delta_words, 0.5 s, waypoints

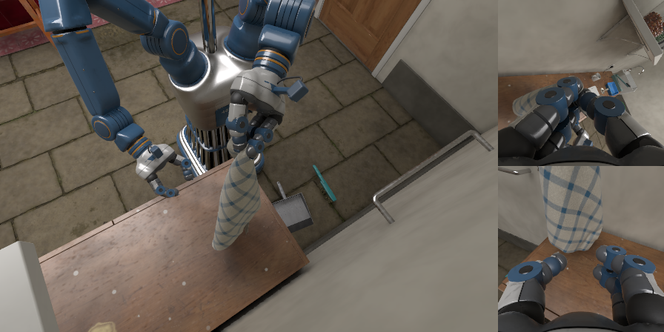R -145 655 236, 72 42 -55, -60 -3 -80, 35, tips 0 -30 116, 15 28 117, -16 28 118. L 16 374 211, -32 41 -86, -71 -70 -7, 0, tips 0 4 115, 18 -8 120, -17 -8 120. Camera 1675, 6 91 40, 100 -7 0

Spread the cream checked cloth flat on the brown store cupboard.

R right 2 down 19 away 17 tipaway 1 tipright 2 close 1t500501500i500500500m500500500 L right 0t500492495i498507497m502508496
